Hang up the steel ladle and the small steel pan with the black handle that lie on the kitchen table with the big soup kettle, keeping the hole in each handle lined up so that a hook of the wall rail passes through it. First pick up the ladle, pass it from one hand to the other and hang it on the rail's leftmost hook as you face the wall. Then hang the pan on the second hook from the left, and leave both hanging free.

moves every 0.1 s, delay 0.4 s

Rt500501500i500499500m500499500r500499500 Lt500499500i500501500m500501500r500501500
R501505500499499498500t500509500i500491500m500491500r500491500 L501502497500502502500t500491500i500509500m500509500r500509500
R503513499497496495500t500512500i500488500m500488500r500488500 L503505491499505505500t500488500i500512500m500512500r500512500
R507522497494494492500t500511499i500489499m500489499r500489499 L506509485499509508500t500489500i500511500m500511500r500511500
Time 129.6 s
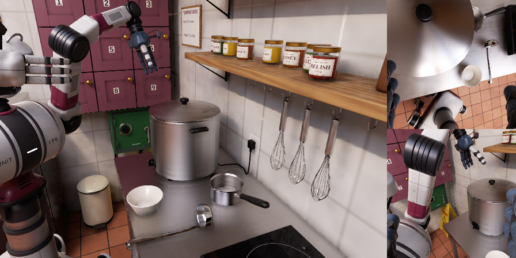C522 R400523420519515597598506480126t500425645i523574647m500574647r477574647e329545321 L454538531535591478515471405126t500576645i523426647m500426647r477426647e395512479

R509529497492492489500t500508499i500490499m500490499r500490499 L508512480499513511500t500491500i500511500m500511500r500511500
R509533497492490488500t500507500i500489500m500489500r500489500 L507513478499515512500t500493500i500511500m500511500r500511500
R509534497491490487500t500506500i500488500m500488500r500488500 L505512477499515512500t500494500i500511500m500511500r500511500e507502504
R510533497491490487500t500507500i500488500m500488500r500488500 L505511477499516512500t500494500i500511500m500511500r500511500e504500505
R510532497491490487500t500507500i500488500m500488500r500488500 L504510477499516511500t500493499i500511500m500511500r500511500e504500506
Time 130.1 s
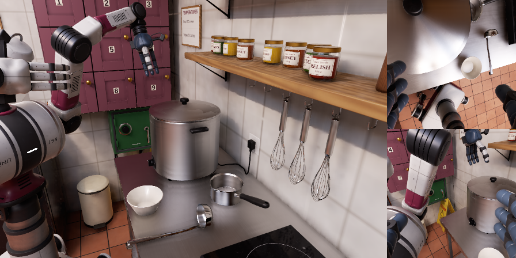C522 R402530419514520597599496486106t500437645i523561647m500561647r477561647e331546321 L455541526524594474508472404107t500564645i523439647m500439647r477439647e397512479

R510532497491490487500t500508499i500488500m500488500r500488500 L504510477499516511500t500492499i500511500m500511500r500511500e502499506
R510532496491490487500t500509499i500488500m500488500r500488500 L503509477500516510500t500491500i500511500m500511500r500511500e498496510
R509531497491490487500t500510500i500488500m500488500r500488500 L502508478500517509500t500491500i500512500m500512500r500512500e496494514
R509531497491490488500t500511500i500495500m500495500r500495500 L501507478500517509500t500490500i500506500m500506500r500506500e497494517
R510531497491490488500t500511500i500495500m500495500r500495500 L502507478501517508500t500490500i500505500m500505500r500505500e498495516
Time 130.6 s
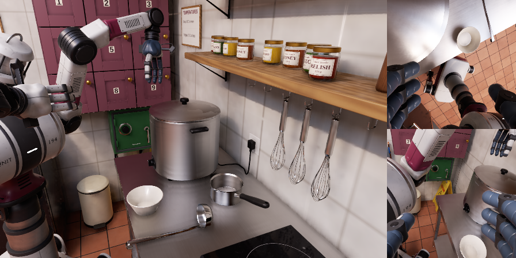C522 R406548418503533594596472507080t500445645i523543647m500543647r477543647e340551321 L457548513495596471486471405082t500555645i523455647m500455647r477455647e401514481

R511531497491491487500t500511500 L503507478502518506500t500490500i500504500m500504500r500504500e500496515
R510531497491490487500i500499500m500499500r500499500 L503506478502519505500t500489500e502498513
R509530497490490487500t500506499i500495499m500495499r500495499 L503506479502519503500t500497499i500503499m500503499r500503499e504500508
R510530497490490487500t500503500i500499500m500499500r500499500 L504507480502518502500t500489498i500507499m500507499r500507499e504503500
R511529496491490487500t500505500i500497500m500497500r500497500 L505508480502518500500t500498500i500501500m500501500r500501500
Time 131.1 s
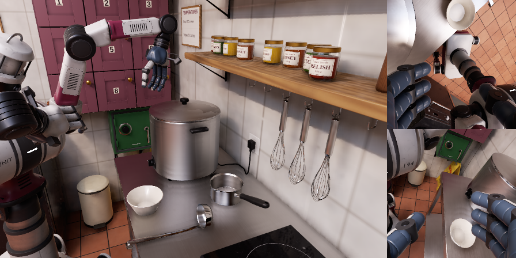C522 R412565416495549587583454531055t500459645i523532647m500532647r477532647e349553322 L458552501470593479462468413057t500542645i523467647m500467647r477467647e400511488

R511529496491490488500t500512498i500495499m500495499r500495499 L506508479503519499500t500491498i500504499m500504499r500504499
R510530496491490488500t500502500i500500499m500500499r500500499 L507508480503519497500t500499500i500497500m500497500r500497500
R510530497491490487500i500503500m500503500r500503500 L509509481503518495500
R511529497491490487500i500504501m500504501r500504501 L510510482503518494500t500502501
R511529497491490487500e512506505 L512510482503518492500
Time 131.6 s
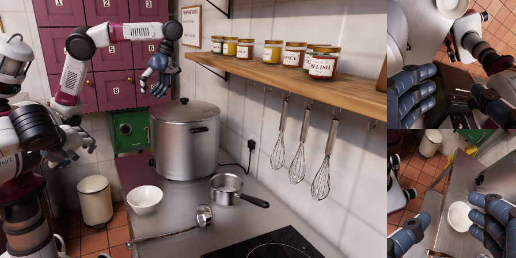C522 R416580414493563577565444552045t500466645i523529646m500529646r477529646e356556324 L459555492462592494438470428042t500532644i523473646m500473646r477473646e402512490

R512530496491490488500 L514511483503517491500
R511529497491490488500 L515511484503516490500
R512529497491490487500 L516511485502516490500
R512529497491489487500 L517510485502516489500
R512529496491489488500 L518509486503516488500
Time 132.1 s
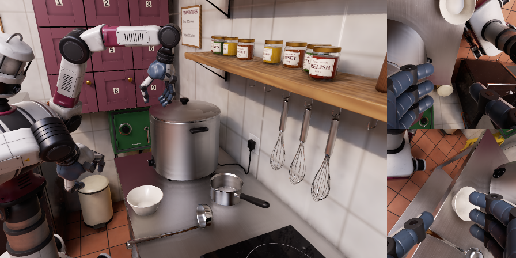C522 R423598411495578563537443573044t500469645i523530647m500530647r477530647e361558327 L465561481474596513412482455044t500532645i523470646m500470646r477470646e402514482

R512530496491490488500 L519509486502515488500
R513529497491490488500e509506504 L519509486502515488500
R513529496491489488500e509507504 L520508487502515487500e491498496
R513530496491489487500e509506505 L521506487502515487500e492498498
R513530496491489487500e508506505 L521505487502515487500
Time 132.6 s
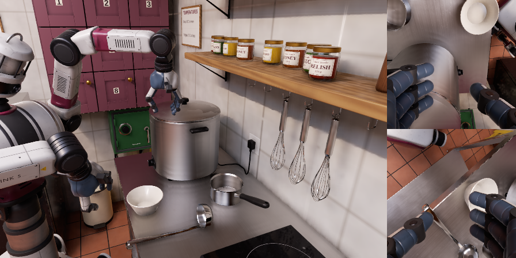C522 R430615409503587549508451587044t500468645i523530647m500530647r477530647e367560329 L475567473498598522401502483044t500532645i523470646m500470646r477470646e398514475

R514529496491489488500e510506507 L521505487502515487500
R513528497491490490500e509506506 L520504487503515487500e495496505
R512524497493491491500 L520503487503515488500
R509518498495493492500 L520502488502515488500
R506512498496495494500 L519501487502516487500
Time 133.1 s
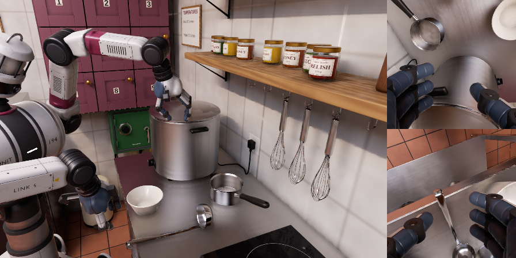C522 R437631406514593535480468593044t500468645i523530647m500530647r477530647e371563332 L486570465527594522404525511044t500532645i523470646m500470646r477470646e394514473

R503507499 L518500487502516487500
L517499488502515488500
L517498488502515488500
L516498487502515488500
L514497487502516488500
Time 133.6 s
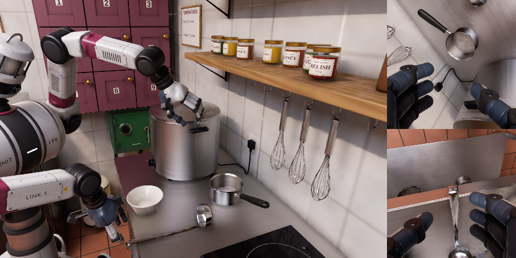C522 R442641405522594528464481592044t500468645i523530647m500530647r477530647e375566334 L496572458550585516417542536044t500532645i523470646m500470646r477470646e392513474

L513496487502516488500
L512496488503516488500
L510496488503516488500
L508495487502516488500
L507495488502515489500
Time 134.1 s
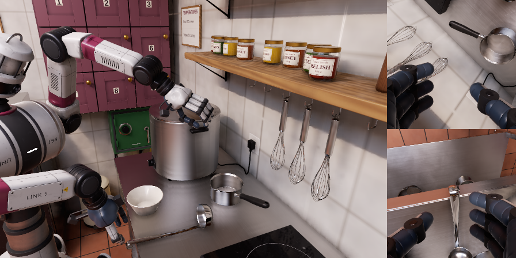C522 R442642405523594527464482592044t500468645i523530647m500530647r477530647e376566334 L506570451570571501442556559044t500532645i523470646m500470646r477470646e391512475

L505495489502515489500
L504494488502516489500
L502494489502517489500
L500494490502516489500
L498494491501516489500
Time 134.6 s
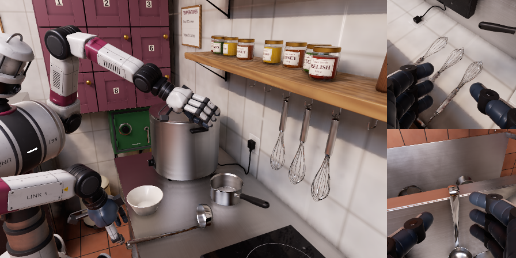C522 R442642405523594527464482592044t500468645i523530647m500530647r477530647e376566334 L511567443582553480478563575044t500532645i523470646m500470646r477470646e392510480

L496494491501517489500
L495494493501517489500
L493494494501516489500
L491494495501516490500
L489494496501517490500e516508544
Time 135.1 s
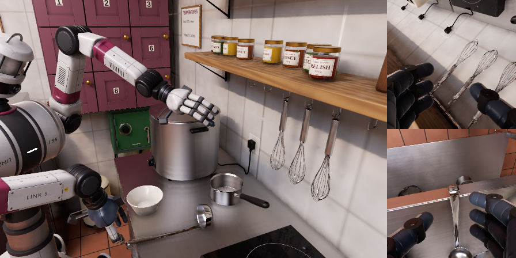C522 R442642405523594527464482592044t500468645i523530647m500530647r477530647e376566334 L511563436582537456514561578044t500532645i523470646m500470646r477470646e396509490

L488495499500517489500e517511547
L486495501500517490500e517514546
L484495502500517490500e516517547
L483496504499517490500e515520547
R500501500 L482497507499517490500
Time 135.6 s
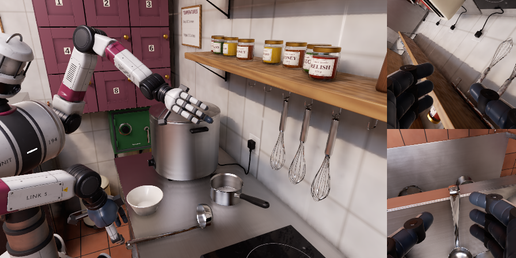C522 R442642405523594527464482592044t500468645i523530647m500530647r477530647e376566334 L506560433571522433549553569044t500532645i523470646m500470646r477470646e403511508

L482498510499517490500
L480498513498517490500
L479499516498518491500
L478500521498518491500
L477501525497517491500
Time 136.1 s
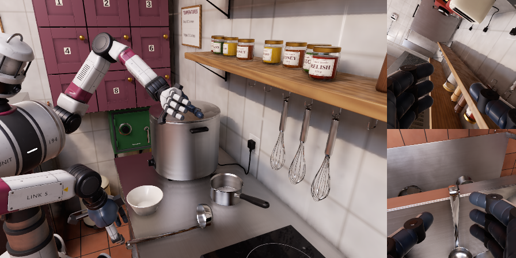C522 R443642405523594527464482592044t500468645i523530647m500530647r477530647e376566334 L496557435550509414577541549044t500532645i523470646m500470646r477470646e411519531

L478502527497516491500
L480503528497515492500
L483503526498513494500
L487503521498510496500
L492502513499506498500
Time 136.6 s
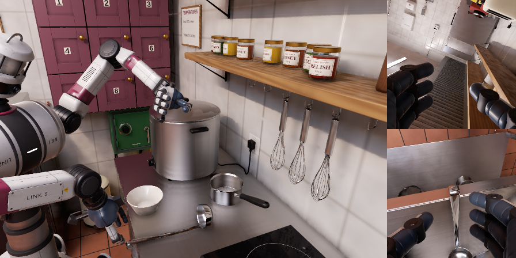C522 R442642405523594527464482592044t500468645i523530647m500530647r477530647e376566334 L485556444524499403593529523044t500532645i523470646m500470646r477470646e412527545

L498501506500503499500
hold
hold
R500501501t500501500i500499500m500499500r500499500
R502508504t500502500
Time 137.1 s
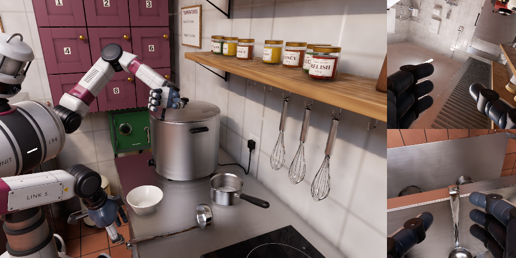C522 R442642405523594527464482592044t500468645i523530647m500530647r477530647e376566334 L476557456503493400598519502044t500532645i523470646m500470646r477470646e411531553

R505518508t500506499i500497499m500497499r500497499
R509527514499500500500t500502500i500499500m500499500r500499500e516515512
R510532517t500505499i500497500m500497500r500497500
R507532513t500499501i500500501m500500501r500500501
R504527507500500499500
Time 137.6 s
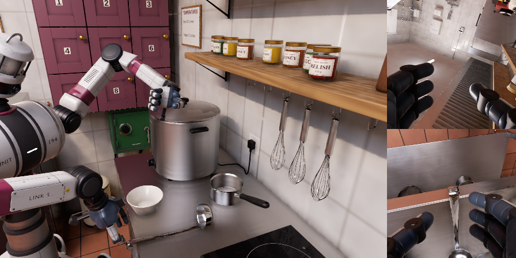C522 R443644406523594527464482592042t500469645i523529647m500529647r477529647e376567335 L476557456503493400598519501044t500532645i523470646m500470646r477470646e411532552

R502520502i500501500m500501500r500501500
R501513500
R500507500
hold
hold
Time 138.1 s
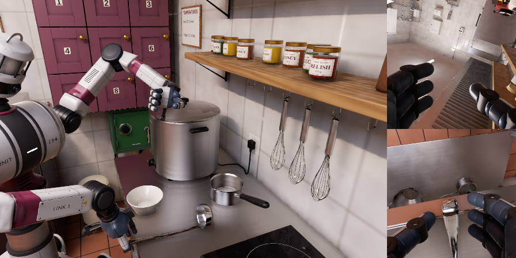C522 R447660412523594526464483592039t500471645i523528647m500528647r477528647e385575341 L476557456503494400598519502044t500532645i523470646m500470646r477470646e411531552

Rt500505500i500496500m500496500r500496500
Rt500512500i500488500m500488500r500488500
Ri500488500m500488500r500488500
Rt500507498i500497499m500497499r500497499
Rt500503500i500497500m500497500r500497500
Rt500506498i500497499m500497499r500497499
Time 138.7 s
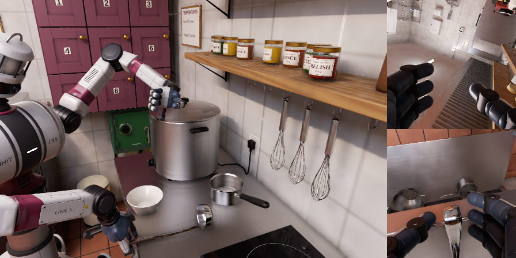C522 R447662412523594526464483592036t500473645i523526647m500526647r477526647e385576342 L476557456503494400598519501044t500532645i523470646m500470646r477470646e411531552

Rt500513495i500492498m500492498r500492498
Rt500501500i500499500m500499500r500499500
Rt500504499i500498500m500498500r500497500
Ri500499500m500499500r500496499
Rt500504499
